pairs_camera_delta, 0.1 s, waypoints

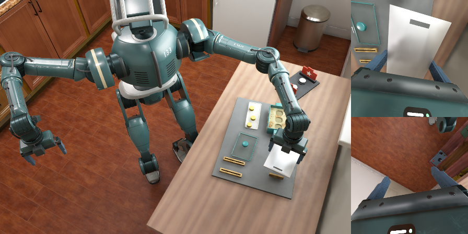R -489 152 1183, 8 60 79, 93 -34 17, 110. L 431 148 1214, 7 61 79, 84 38 -37, 103. Base. Camera 1221, -8 -60 -79

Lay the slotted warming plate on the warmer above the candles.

R: position x=+0 y=+0 z=+0 | L: position x=+0 y=+0 z=+0 rotation rx=-0.1 ry=+0.5 rz=+0.3 grip=-10 | base forward=-2 left=+3 turn_left=+1.0
